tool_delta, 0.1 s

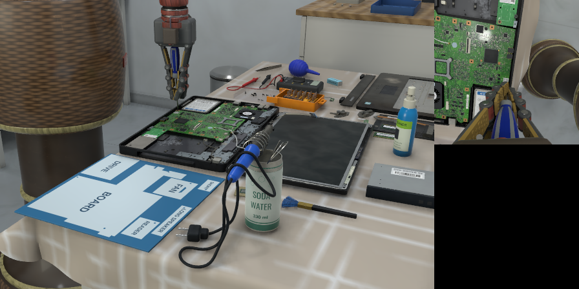R -96 395 1274, 1 100 -1, -98 1 21, 11. Base. Camera 457, 0 39 92, 100 -1 0

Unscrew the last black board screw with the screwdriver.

R499502507499499484491 B500500500
